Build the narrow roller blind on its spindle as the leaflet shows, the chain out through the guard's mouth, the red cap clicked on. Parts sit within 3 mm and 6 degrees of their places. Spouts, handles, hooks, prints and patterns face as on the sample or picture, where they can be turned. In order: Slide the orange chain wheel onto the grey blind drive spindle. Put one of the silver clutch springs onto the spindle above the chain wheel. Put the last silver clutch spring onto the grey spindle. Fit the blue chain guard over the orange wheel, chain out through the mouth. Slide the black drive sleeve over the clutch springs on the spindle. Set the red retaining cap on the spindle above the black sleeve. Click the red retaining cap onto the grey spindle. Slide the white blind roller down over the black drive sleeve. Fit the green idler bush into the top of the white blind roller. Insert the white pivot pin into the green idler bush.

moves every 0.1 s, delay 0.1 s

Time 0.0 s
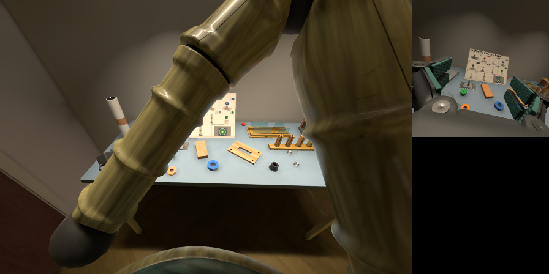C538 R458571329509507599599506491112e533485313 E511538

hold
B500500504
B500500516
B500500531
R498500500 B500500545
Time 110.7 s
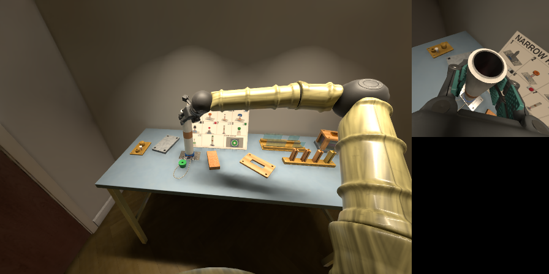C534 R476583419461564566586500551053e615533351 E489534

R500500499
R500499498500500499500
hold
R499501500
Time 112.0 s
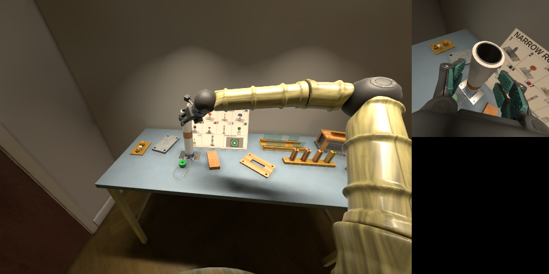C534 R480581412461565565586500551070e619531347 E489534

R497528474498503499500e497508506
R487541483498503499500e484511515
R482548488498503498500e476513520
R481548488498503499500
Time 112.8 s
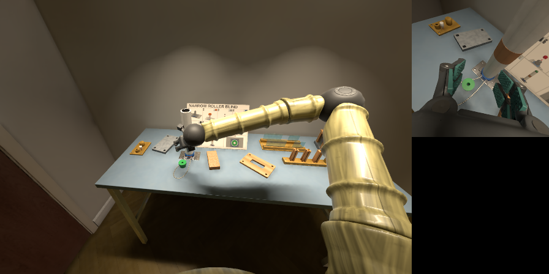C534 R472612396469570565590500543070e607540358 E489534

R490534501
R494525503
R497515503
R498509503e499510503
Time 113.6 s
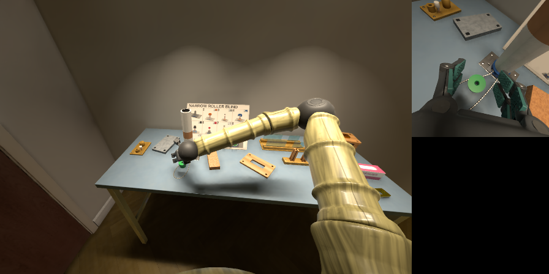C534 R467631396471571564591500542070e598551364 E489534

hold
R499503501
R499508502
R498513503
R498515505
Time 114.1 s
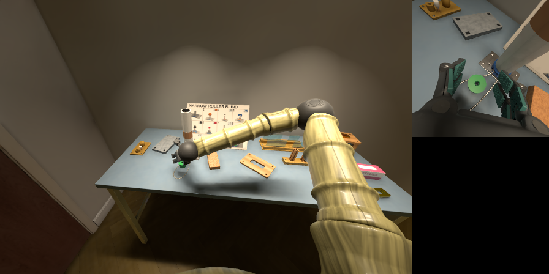C534 R467632397471571564591500542070e598552365 E489534

R499512504
R499508502
R499504501
hold
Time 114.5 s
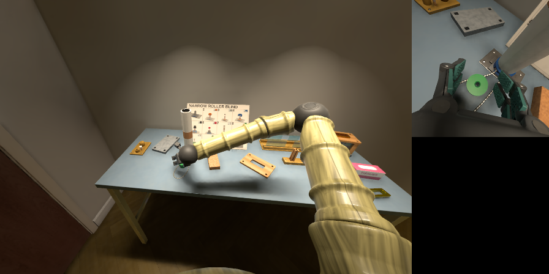C534 R466638398471571564591500542070e597555366 E489534

hold
R499500499500500500466
hold
R500500500
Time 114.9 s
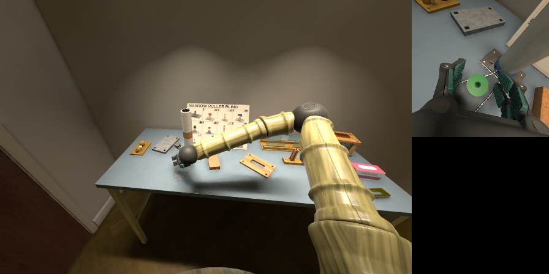C534 R466638398471571564591500542068e596555366 E489534

hold
hold
hold
R499494500
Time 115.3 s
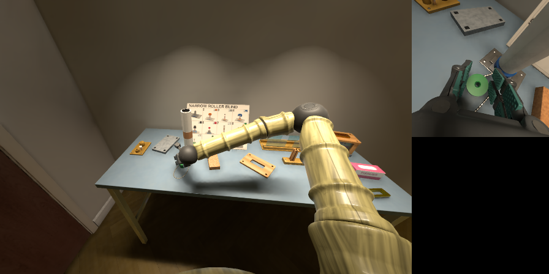C534 R466638398471571564591500542045e596555366 E489534

R499488500
R500477499
R500467499
R500457499
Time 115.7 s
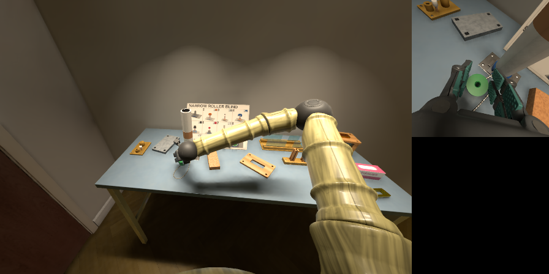C534 R466631398470571564591500542045e597552365 E489534

R500451499500501500500
R501447498500502500500
R501447497500503500500e504472489
R501447498500503500500e503474489
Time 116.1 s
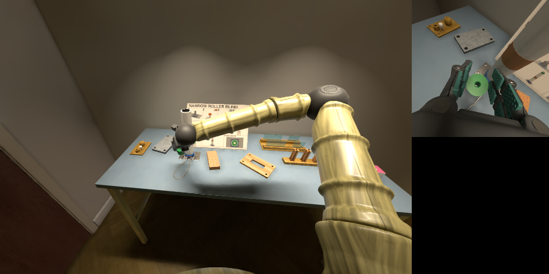C534 R467612398471571565591500541045e600539360 E489534

R501447499500503500500e502473488
R502447502500503500500e502473487
R502447505500504500500e501475488
R503447510500504500500e501478489
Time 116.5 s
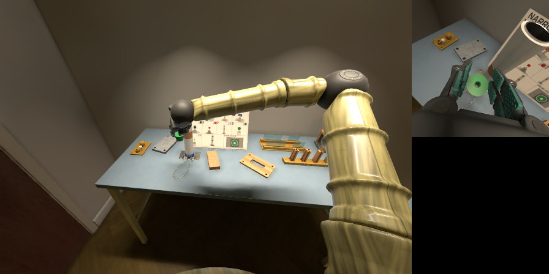C534 R468586398475571566593500536045e601527355 E489534

R503449514500503500500
R504450518500503500500
R504453520500503500500
R507460528500504500500
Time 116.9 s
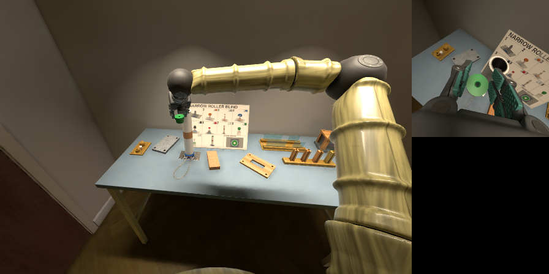C534 R469563405478571567595501531045e601518350 E489534

R510472535501504500500
R510488534501503500500
R509500528e501508504
R506507517501501500500e501509505
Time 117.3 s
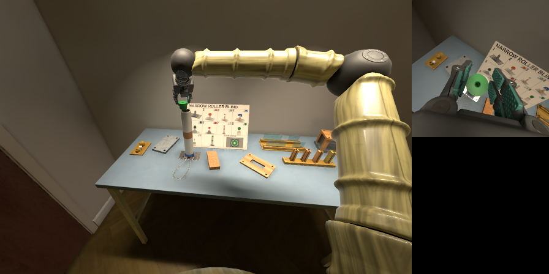C534 R473554419481571568596500526045e600515349 E489534

R503509507
R500506502
R499502500
R499501499
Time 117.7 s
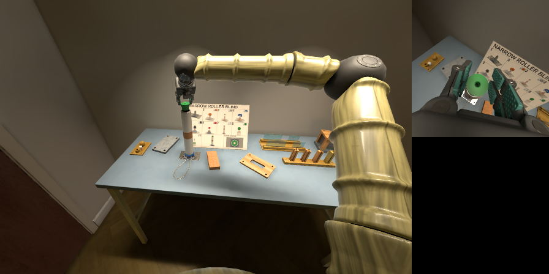C534 R474557422482571568597500526045e601518350 E489534

hold
R500500500
hold
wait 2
R500503499
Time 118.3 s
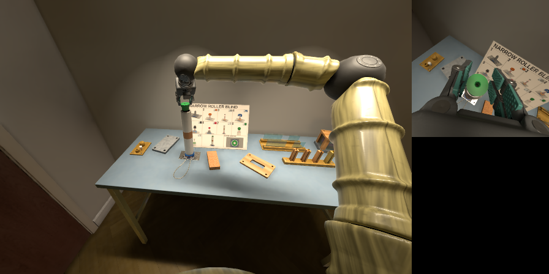C534 R474557422482571568597500526045e601518350 E489534

R500507498
R500510499
R500513500
R500516500
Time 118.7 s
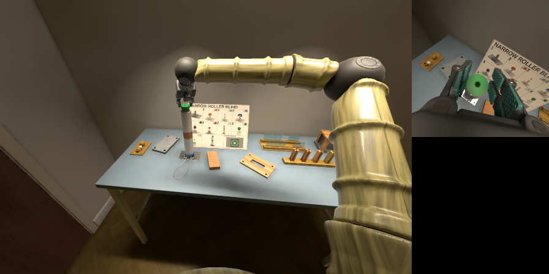C534 R474560422482571568597500526045e601519351 E489534

R499519502
R499519502
R499518502
R499514503
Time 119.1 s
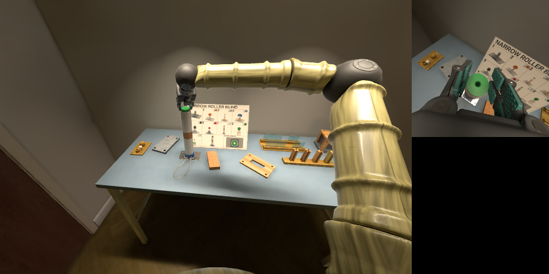C534 R474564422481570569597500526044e602521352 E489534

hold
hold
R500514503
R500516503
R499516503
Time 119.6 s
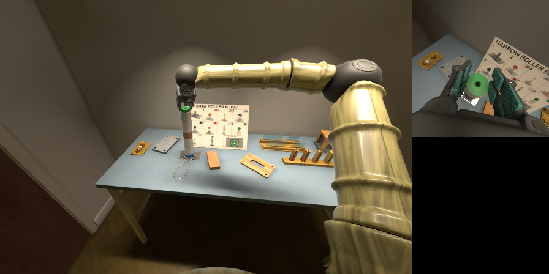C534 R474564422481570569597500526044e602521352 E489534

hold
hold
hold
R499508501
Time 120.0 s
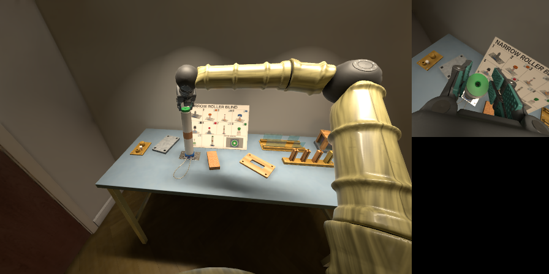C534 R474564422481570569597500526044e602521352 E489534

R500502500498500499513
R499500500
hold
hold
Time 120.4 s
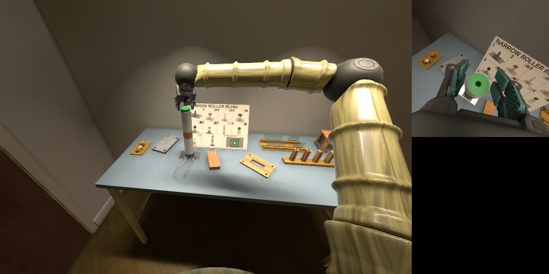C534 R474564421482571568597500526058e602520351 E489534

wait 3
R500500500
hold
R500501500
R500501500
R500500500
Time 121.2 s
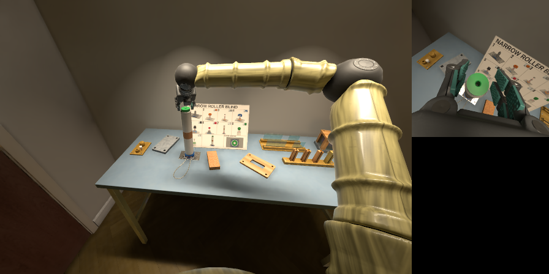C534 R474564422482571568597500526057e602520351 E489534

hold
hold
R500495498
R501490495
R503486486500501500500
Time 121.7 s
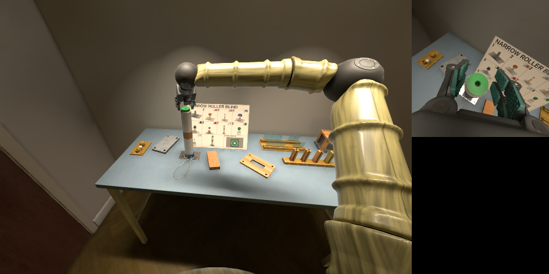C534 R475563421482571568597500526057e602520351 E489534

R503485477500503500500e505493493
R494493472500504500500e495491497
R481505473500505500500e480490502
R466516484500506500500e464492510
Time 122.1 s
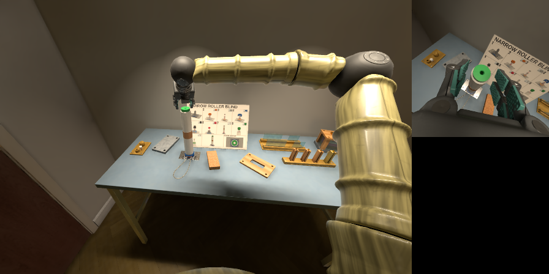C534 R474559411485571569598500521057e602516349 E489534

R457523496500505500500e453498515
R455526503500505500500e449501516
R456528505500504500500e449506516
R458527506501504500500
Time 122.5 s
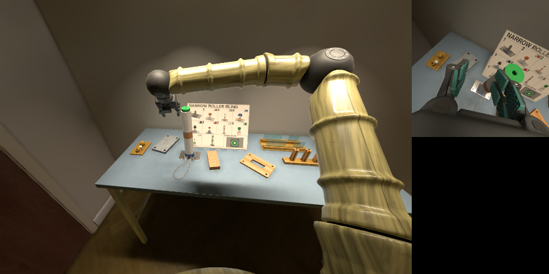C534 R456569409491571570599500513057e583515354 E489534

R458529507501505500477
R458530509501505500500
R459530511502504500500
R461530511502504500500
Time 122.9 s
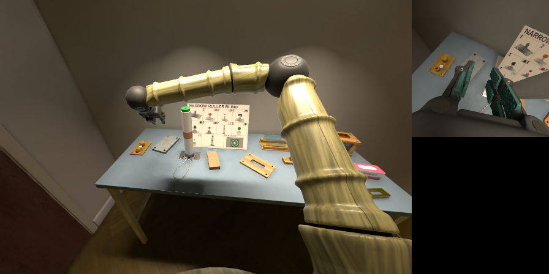C534 R437582413496570571600499506034e561519360 E489534

R461530512501504501500
R461531512501505501500
R461531513502505500500
R461531512502504500500
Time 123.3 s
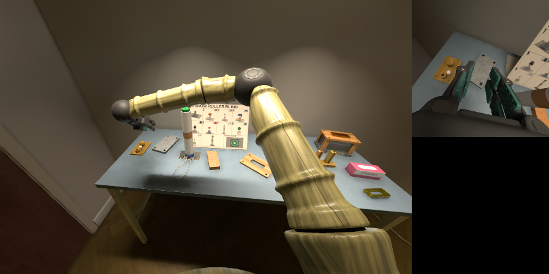C534 R420596418501569572600500498034e539527363 E489534

R462531512502504501500
R463531513501504501500
R462531513501504500500
R465532513502504500500
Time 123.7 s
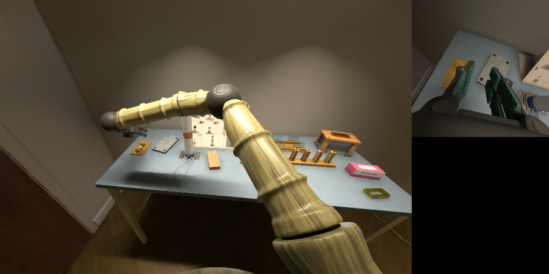C534 R403609424506568573600500491034e517538362 E489534

R472532513502503500500
R484529513
R493524511501500501500
R499516508
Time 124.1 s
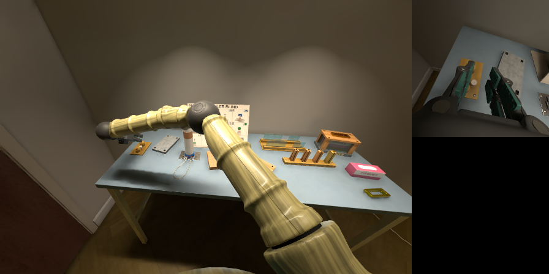C534 R392623429510567574599500487034e501551359 E489534

R500509505
R501505503500500500500
R501503501
hold
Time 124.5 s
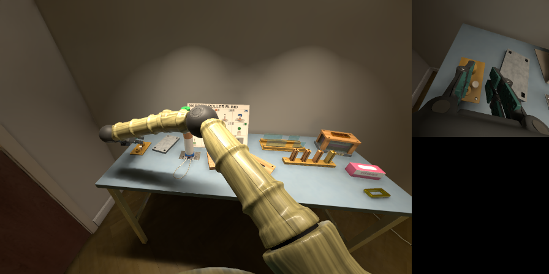C534 R392627431509567574599500487034e499555359 E489534

hold
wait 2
R499504501
R499509502
R499515503
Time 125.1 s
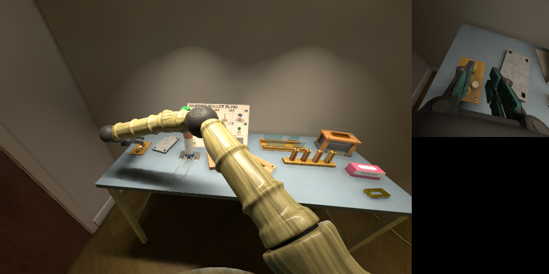C534 R392628431509567574599500487034e499556359 E489534

R500517505
R501514504
R500509502
R500504500
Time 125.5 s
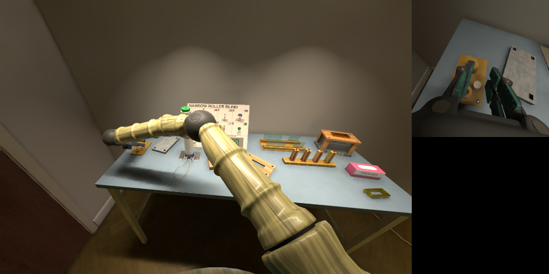C534 R392634433509567574599500487034e498560359 E489534

R500502500
hold
hold
R500500500500500499476
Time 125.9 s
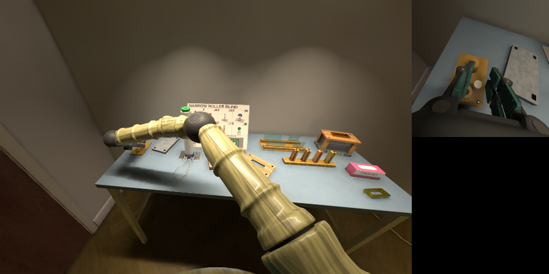C534 R392636433509567574599500487034e498561360 E489534

hold
hold
hold
hold
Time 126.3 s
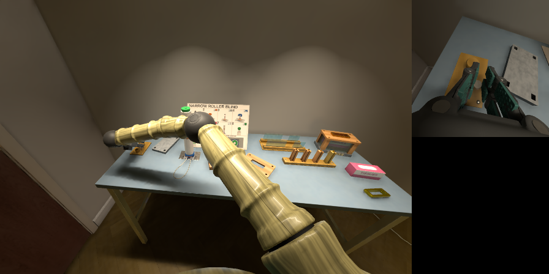C534 R392636433510567574599500487017e497561359 E489534

hold
R500495500
R500488500
R500478499
R501469499
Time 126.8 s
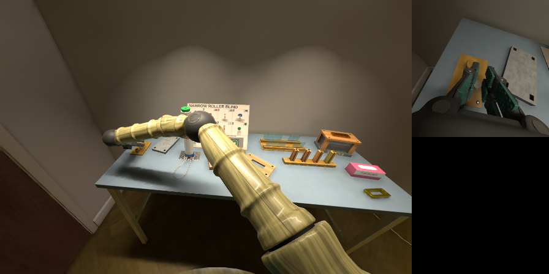C534 R392633433510567574599500487016e497560359 E489534

R505460499500499500500
R510453498
R519453497500499501500
R525456496500498500500
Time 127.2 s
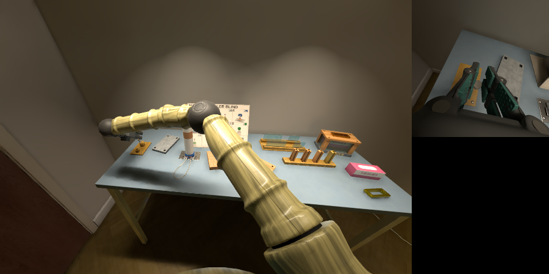C534 R393619433509566574599500488016e502549359 E489534

R531460496500497500500
R535464496500497500500
R538465495499498500500
R538466494499498500500
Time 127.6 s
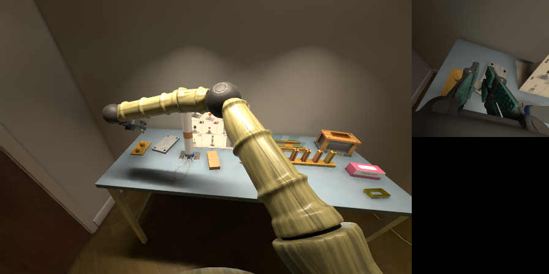C534 R407599431505566575600500493016e519535362 E489534

R538466495500498500500
R538465495500497499500
R537465495499497499500
R537466495499498500500e544484496
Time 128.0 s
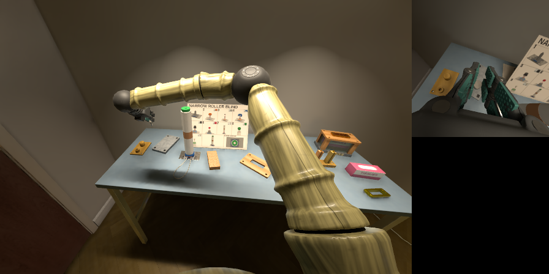C534 R424583429502566575600500497016e539524361 E489534

R537466495500498500500
R538466495500498500500
R538465495500497500500
R538465495500497500500
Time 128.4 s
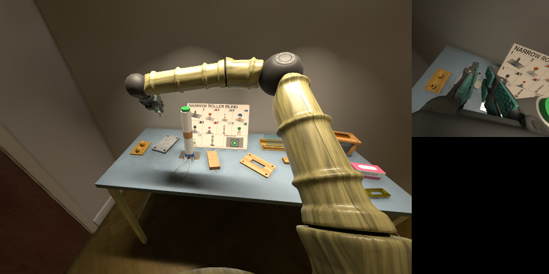C534 R440568426499566575600501501016e558516359 E489534

R538467495499498500500
R539468495499498500500
R541476494500497499500
R542486494500497499500
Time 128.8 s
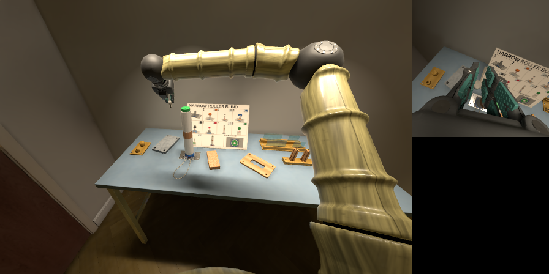C534 R457553424496566575600501505016e577511353 E489534

R537496495500498500500
R527503497
R515508498
R505508499e508507502
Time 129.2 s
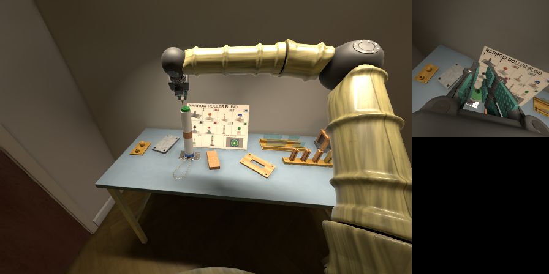C534 R473550422493566575600501509016e594511349 E489534

R501505500
R500503500
R500502500
hold
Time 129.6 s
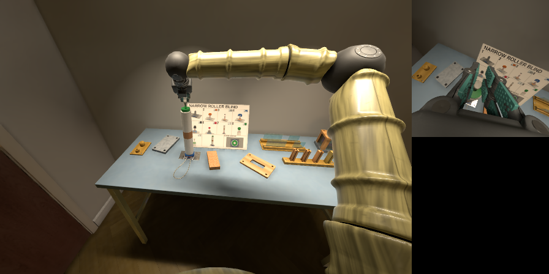C534 R475553422493566575600501508016e596513349 E489534

hold
hold
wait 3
R499503499
R499507499
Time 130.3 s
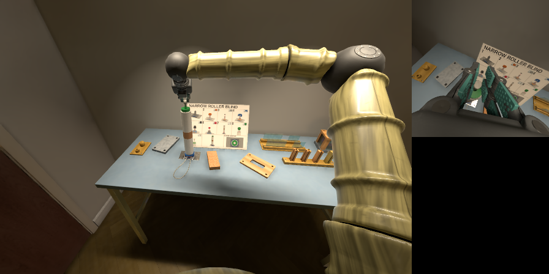C534 R475553422494566575600501508016e596513350 E489534

R500511500
R500513500
R500511500
R499507500
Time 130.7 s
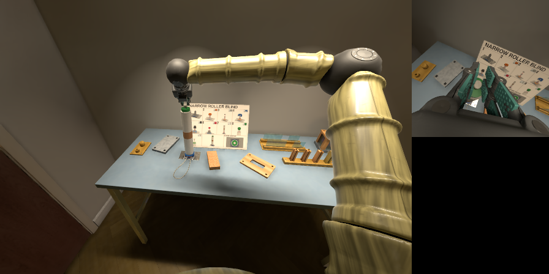C534 R475558422494566575600500508016e596515350 E489534

R499504499
R500502499
R500502500
hold
hold
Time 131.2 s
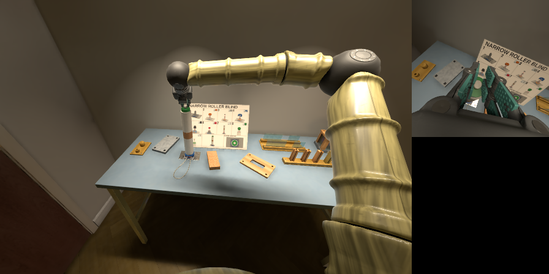C534 R475559422493566575600501508016e596515351 E489534

R500501500
R500500500500499500513
hold
hold
hold
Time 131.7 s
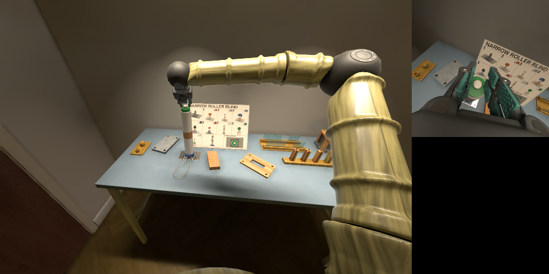C534 R475559422493566575600501509030e596515351 E489534

hold
hold
R500495498
R500490495
R500486484
